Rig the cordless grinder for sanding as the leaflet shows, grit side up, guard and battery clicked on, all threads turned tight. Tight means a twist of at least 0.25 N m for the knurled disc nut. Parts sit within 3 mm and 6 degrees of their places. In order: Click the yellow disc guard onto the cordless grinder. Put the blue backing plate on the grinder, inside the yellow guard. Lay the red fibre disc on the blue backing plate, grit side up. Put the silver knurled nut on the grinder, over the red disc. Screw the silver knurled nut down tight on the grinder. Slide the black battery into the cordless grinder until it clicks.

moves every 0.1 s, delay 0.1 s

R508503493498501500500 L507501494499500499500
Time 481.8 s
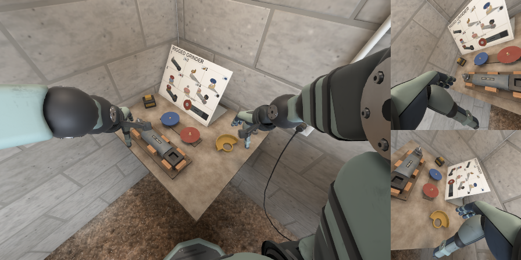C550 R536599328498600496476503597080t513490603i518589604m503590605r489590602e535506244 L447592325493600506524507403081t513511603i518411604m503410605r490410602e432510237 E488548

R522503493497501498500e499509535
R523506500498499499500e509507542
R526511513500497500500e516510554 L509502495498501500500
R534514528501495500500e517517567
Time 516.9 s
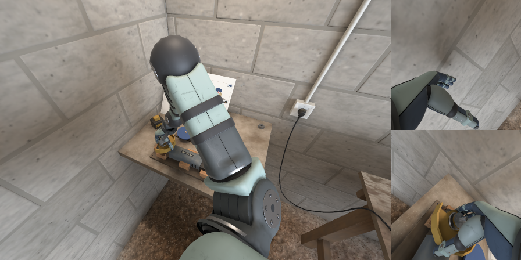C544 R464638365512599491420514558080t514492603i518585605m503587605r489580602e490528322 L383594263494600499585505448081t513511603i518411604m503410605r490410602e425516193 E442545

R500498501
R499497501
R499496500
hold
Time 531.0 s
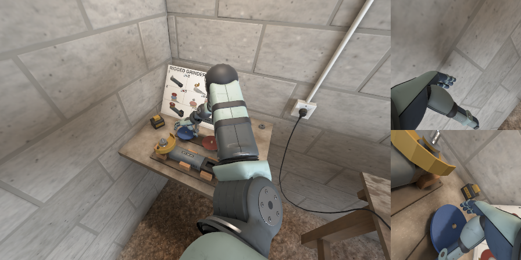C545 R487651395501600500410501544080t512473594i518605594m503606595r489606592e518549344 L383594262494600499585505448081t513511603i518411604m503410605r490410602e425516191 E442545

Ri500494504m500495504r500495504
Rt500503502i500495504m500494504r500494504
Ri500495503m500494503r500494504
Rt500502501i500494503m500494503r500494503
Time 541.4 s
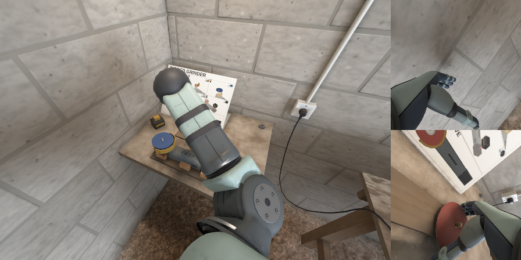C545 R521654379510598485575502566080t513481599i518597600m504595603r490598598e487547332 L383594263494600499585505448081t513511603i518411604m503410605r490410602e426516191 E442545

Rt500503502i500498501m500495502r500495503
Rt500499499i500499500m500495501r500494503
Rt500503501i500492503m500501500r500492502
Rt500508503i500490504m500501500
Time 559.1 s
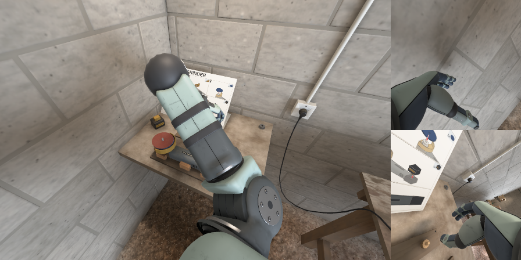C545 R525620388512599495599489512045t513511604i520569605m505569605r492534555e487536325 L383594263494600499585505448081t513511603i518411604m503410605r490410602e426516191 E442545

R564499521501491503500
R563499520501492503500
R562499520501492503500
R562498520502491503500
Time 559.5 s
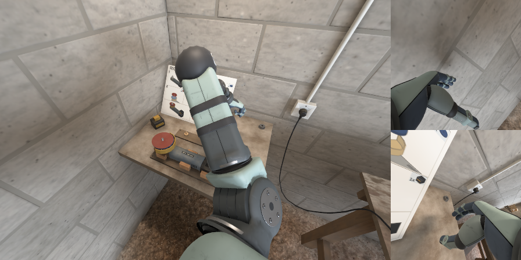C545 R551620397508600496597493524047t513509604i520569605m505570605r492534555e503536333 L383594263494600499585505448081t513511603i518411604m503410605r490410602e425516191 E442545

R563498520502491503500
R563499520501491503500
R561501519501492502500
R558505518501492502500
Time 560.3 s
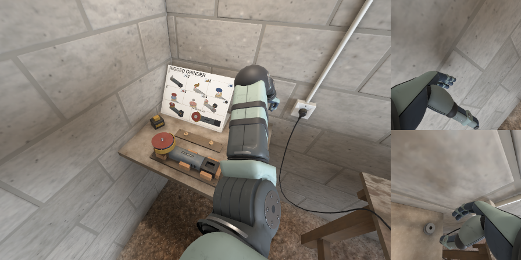C545 R597627413500600499589500545047t513509604i520569605m505570605r492534555e539551344 L383594262494600499585505448081t513511603i518411604m503410605r490410602e425516191 E442545

R503534499
R500526498
R500516498
R500507498
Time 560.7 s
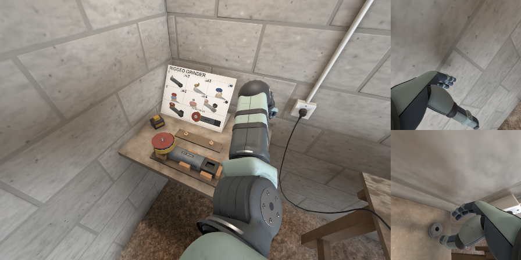C545 R600641414501600499589500546047t513509604i520569605m505570605r492534555e543562346 L383594262494600499585505448081t513511603i518411604m503410605r490410602e425516190 E442545

hold
hold
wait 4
R499499498
hold
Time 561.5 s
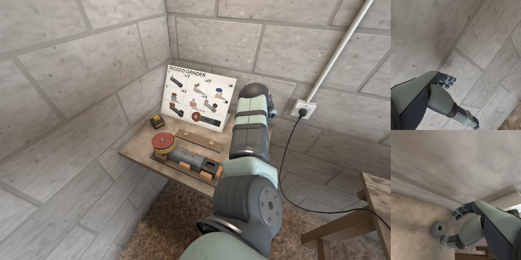C545 R600643414500600499589500546047t513509604i520569605m505570605r492534555e544563346 L383594262494600499585505448081t513511603i518411604m503410605r490410602e425516191 E442545

hold
R500498499
hold
R500500499
R500505498
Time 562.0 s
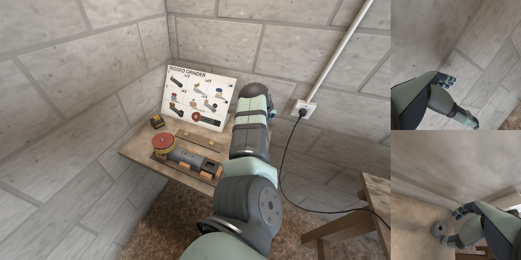C545 R599643414500600499589500546047t513509604i520569605m505570605r492534555e543563346 L383594262494600499585505448081t513511603i518411604m503410605r490410602e425516191 E442545

R501512498501499500500
R501519499
R500522499
R500518499
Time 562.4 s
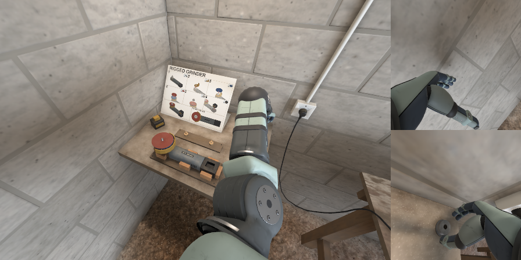C545 R600650414501600500588500547047t513509604i520569605m505570605r492534555e544567346 L383594262494600499585505448081t513511603i518411604m503410605r490410602e425516191 E442545

R500511498
R500504498
R500500498
hold
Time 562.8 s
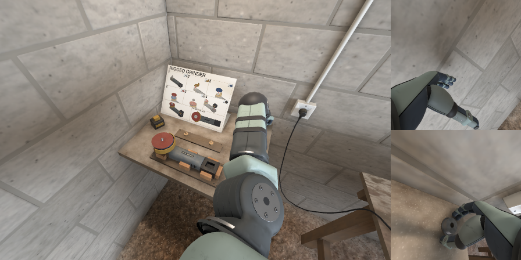C545 R599654414501600500588500547047t513509604i520569605m505570605r492534555e545571346 L383594262494600499585505448081t513511603i518411604m503410605r490410602e425516191 E442545

hold
hold
R500491498t500504500i500497500m500497500
R500482498t500505500i500495500m500495500
R499471498t500505500
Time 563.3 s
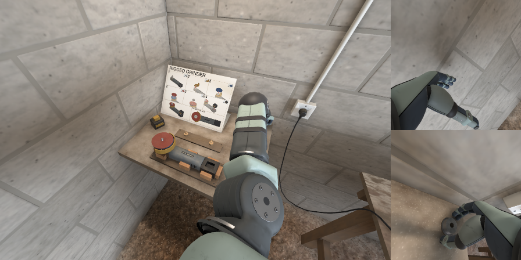C545 R600653414500600500588500547046t513510604i520569605m505569605r492534555e545571346 L383594262494600499585505448081t513511603i518411604m503410605r490410602e425516190 E442545

R500464498t500504500i500495500m500495500
R500460498t500504500i500495500m500495500
R500459498t500504500i500495500
R496458497500498500500t499504500i500495500m500496500
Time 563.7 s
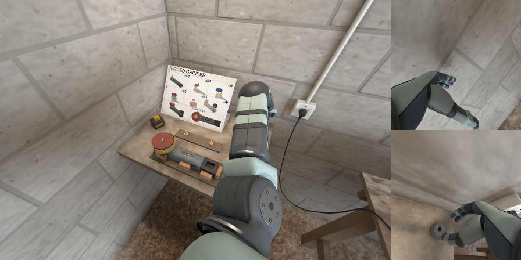C545 R599640414500600500588500547034t513515604i520562605m505563605r492534555e543560345 L383594262494600499585505448081t513511603i518411604m503410605r490410602e425516191 E442545

R490459495500494500500t499504500i500495500m500496500
R476464490500485500500t500504500i500495500m500496500e479463489
R463471484500477500500t500504500i500495500m500496500
R450482480500471500500t500505500i500495500m500496500
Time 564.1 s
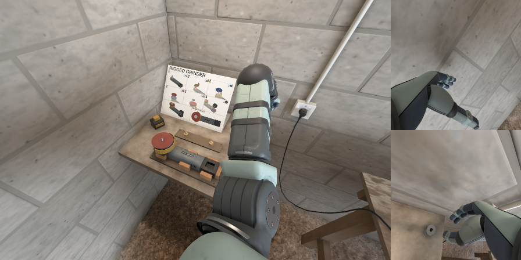C545 R594624412500600500583500556024t512520605i520556605m505558605r492534555e537546342 L383594262494600499585505448081t513511603i518411604m503410605r490410602e425516190 E442545

R443492478500467500500t500505500i500495500m500496500
R441499477500465500500t500504500i500495500m500495500
R440500477500464501500t500505500i500495500m500495500
R440500477500464501500t500505500i500495500m500495500
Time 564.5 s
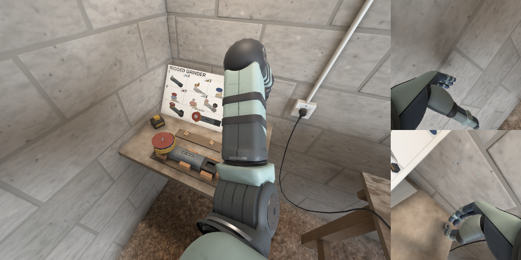C545 R572619404501600500550499587013t513525605i520550605m505553605r492534555e527532335 L383594263494600499585505448081t513511603i518411604m503410605r490410602e425516191 E442545

R440499477500464500500t500505500i500495500m500495500
R440499477500465500500t500505500i500494500m500495500
R440499477499464500500t500505500m500495500
R440499478499464500500t500505500m500495500
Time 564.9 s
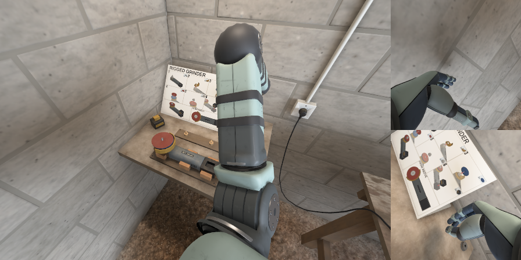C545 R547619395501600501500499600002t513531605i520544606m505547605r492534555e520525329 L383594263494600499585505448081t513511603i518411604m503410605r490410602e425516191 E442545

R441499478500464500500t500503499i500498499m500499499
R441499477500464501500t501512496i498494498m500495498r500500499
R441499477500464501500t502521491i497490496m499491495r500500497
R440498478500464500500t501514495i498493497m499494497
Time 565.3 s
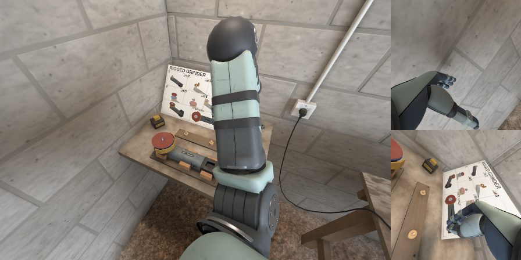C545 R522620386501600500450500587000t513535604i520542605m505543605r492534555e517522325 L383594263494600499585505448081t513511603i518411604m503410605r490410602e425516191 E442545

R440499477500464500500t501503499i500498499m500499500r500500498
R440499477500464500500t501501500r500500498
R441499477500465500500t501502499i500501500m500499500r500500498
R441499478500465500500t500503499m500499500r500501498
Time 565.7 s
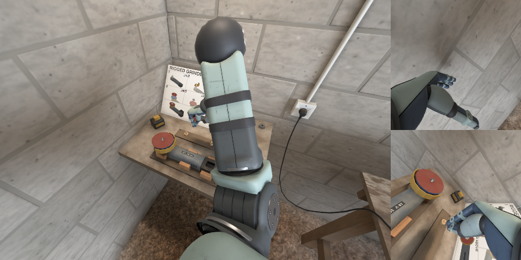C545 R496619378501600500413500550000t512535604i520540605m505542605r492534552e510522324 L383594263494600499585505448081t513511603i518411604m503410605r490410602e425516191 E442545

R441499478499465500500r500501500
R444500478499466500500
R450502480500469500500r500500501
R467508487500480501500
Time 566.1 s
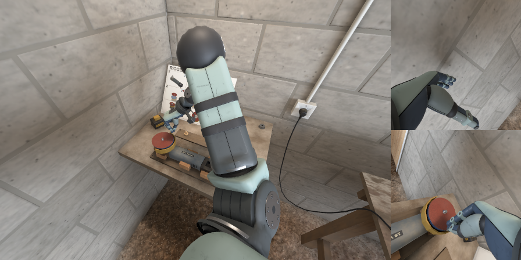C545 R472620369501600500400501502000t512535605i519540605m505542605r492535551e502526325 L383594263494600499585505448081t513511603i518411604m503410605r490410602e426516191 E442545

R485513493500491501500i501501500
R497509497
hold
hold
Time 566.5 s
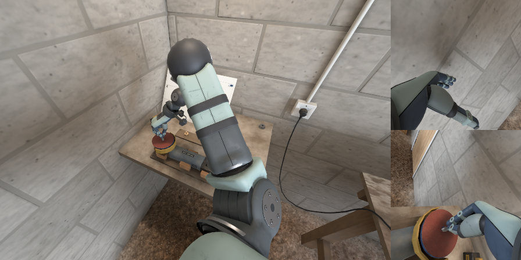C545 R463624365501600500402501482000t512535605i520540605m505542605r492535551e498531327 L383594263494600499585505448081t513511603i518411604m503410605r490410602e426516191 E442545

Rt500503498r500500501
Rm500499499
hold
Rt500504499i500501500m500499499
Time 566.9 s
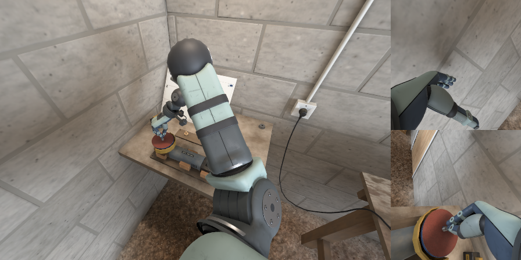C545 R463624366501600500401501483000t512535604i520540605m505542605r492535552e498531327 L383594263494600499585505448081t513511603i518411604m503410605r490410602e426516191 E442545

Rr500500499
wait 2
R503493499500501500500t500501499i501504501m500501500
R508487501500504500500t500490501i502514503m500512502r500500502
R524488507500514500500t500478500i503527502m500523501r500499503
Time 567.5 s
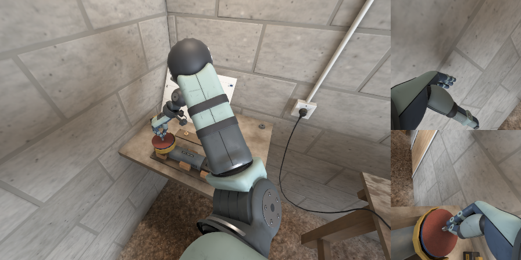C545 R463623366501600500401501483000t512534604i520540605m505542605r492535551e498530327 L383594263494600499585505448081t513511603i518411604m503410605r490410602e426516191 E442545

R542493513501525500500t500475500i501526501m500525500r500499504
R554497517500532500500i500519498e517488497
R558498519500534500500i498509498
R560499520500535500500t501497500
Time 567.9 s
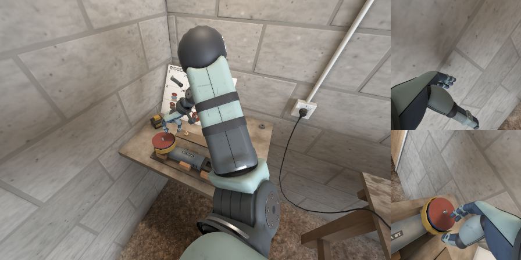C545 R478620371500600500401500514043t512511604i522566607m506567606r492534555e504525325 L383594263494600499585505448081t513511603i518411604m503410605r490410602e426516191 E442545

R559500519500535500500
R559499519500535499500
R559499519500535499500
R559499519501535500500
